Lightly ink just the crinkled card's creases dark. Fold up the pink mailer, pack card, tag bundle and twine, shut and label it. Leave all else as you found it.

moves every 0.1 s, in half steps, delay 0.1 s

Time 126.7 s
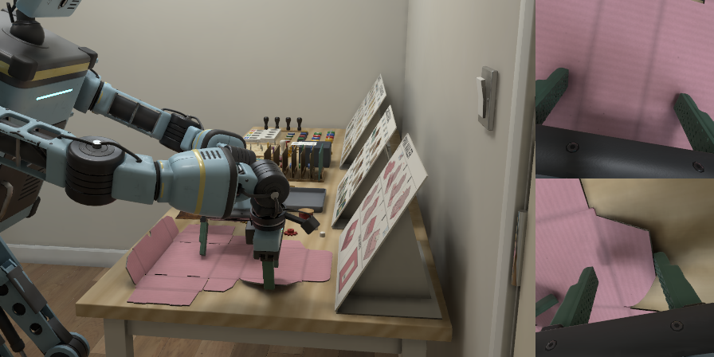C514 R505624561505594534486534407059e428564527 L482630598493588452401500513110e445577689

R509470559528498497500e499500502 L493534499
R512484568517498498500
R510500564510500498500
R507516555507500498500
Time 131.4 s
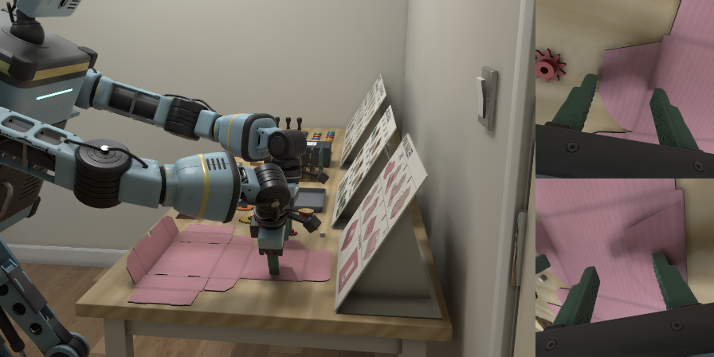C514 R508624579508585552488552416055e429567535 L514627623499600491486491401056e451564670

L500508500
L499512502
L499514502
L500514500
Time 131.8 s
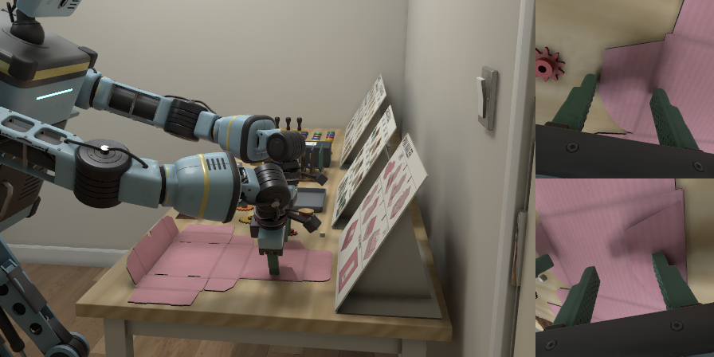C514 R508624579508585552488552416055e429567535 L513629624499600491487491401056e451565671

L503512500
L503512500
L503514500
L503514500
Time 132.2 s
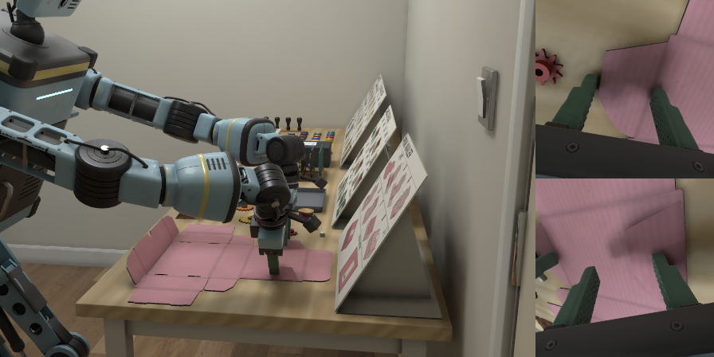C514 R508624579508585552488552416055e429567535 L513631624499600491487491401056e451566670

L503502500
hold
hold
hold
hold
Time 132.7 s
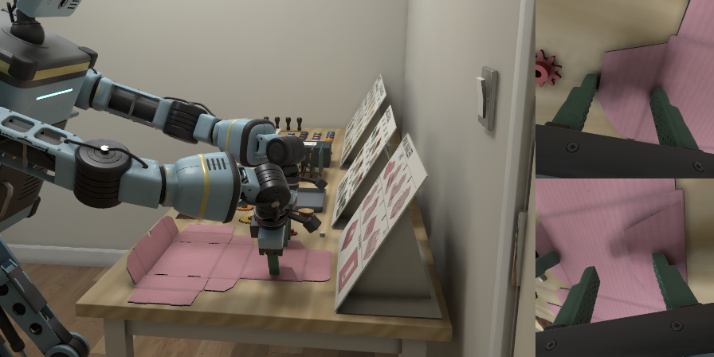C514 R508624579508585552488552416055e429567535 L513631624499600491487491401056e450566670

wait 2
L501504496
L501504493
L500504490
L500504490
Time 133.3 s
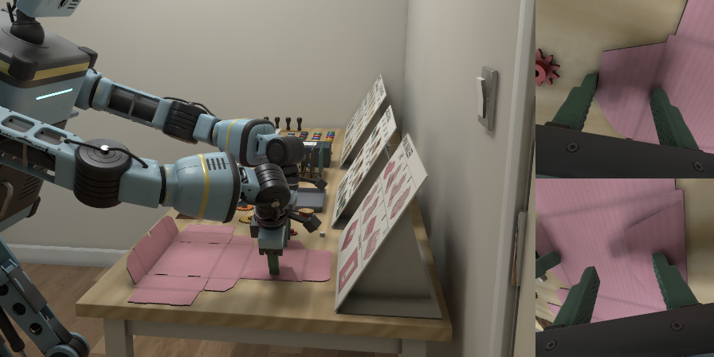C514 R508624580508585552488552416055e429567535 L513631623499600491487491401057e450566669

L500502490
L501498493
L501492493
L500488490
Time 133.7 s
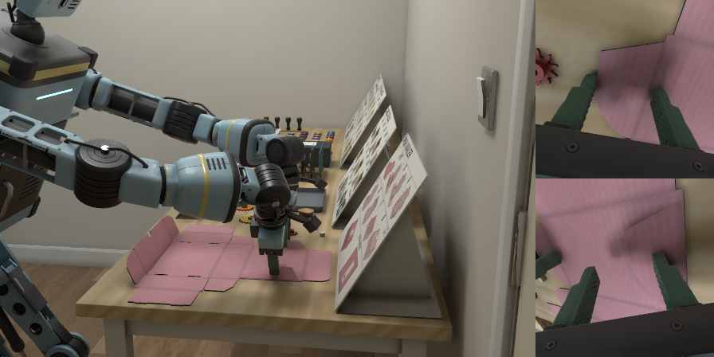C514 R508624580507585552488552415055e429567535 L513630623499600492487492401057e450566669

L500486490
L500484487
L498482486
L498484486
